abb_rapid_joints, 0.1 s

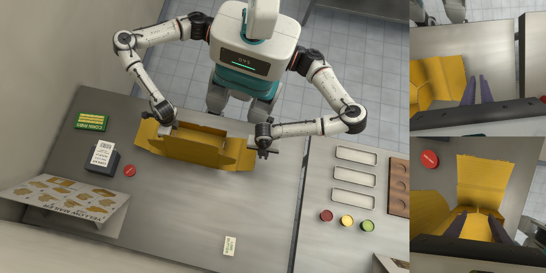R joints 105 45 -111 106 97 -77 -40, 447 -210 929, 1 0 -100, -99 -14 -1, 63. L joints 115 39 -121 117 99 -78 79, 387 209 935, -2 17 -98, -14 97 18, 13. Torso joints 375. Base. Camera 872 119 2272, -33 -13 -93, -37 93 0
T_ROB_R: MoveAbsJ [104.7,45.4,-111.1,106.1,97.0,-77.0,-39.9], vmax, fine, tool0;
T_ROB_R: g_MoveTo 63.3;
T_ROB_L: MoveAbsJ [114.9,38.8,-121.4,116.8,99.3,-78.4,79.2], vmax, fine, tool0;
T_ROB_L: g_MoveTo 13.0;
Set_torso [374.9];
Set_base [0.0,0.0,0.0];

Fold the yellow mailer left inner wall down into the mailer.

T_ROB_R: MoveAbsJ [103.7,45.5,-111.8,106.1,96.4,-76.0,-39.9], vmax, fine, tool0;
T_ROB_R: g_MoveTo 64.0;
T_ROB_L: MoveAbsJ [113.0,39.2,-121.0,117.0,98.0,-75.8,79.8], vmax, fine, tool0;
T_ROB_L: g_MoveTo 23.0;
Set_base [0.0,-0.1,0.0];
